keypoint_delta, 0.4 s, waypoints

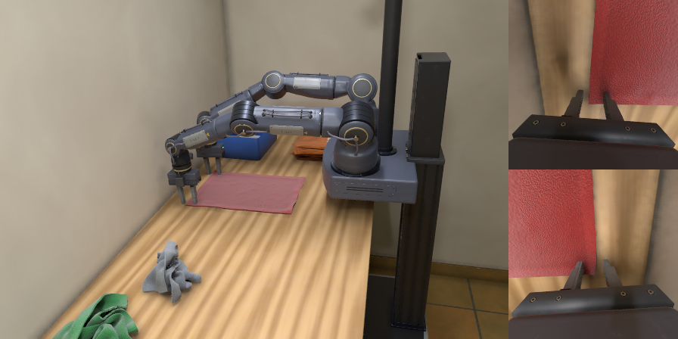R -211 794 1742, 7 100 -2, -96 7 28, 37. L -285 794 1494, 7 100 -2, 96 -8 -28, 37. Base. Camera 809, -2 41 91, 100 5 0

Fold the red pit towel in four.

R500502500496501501504500499 L501503500495499502504499499
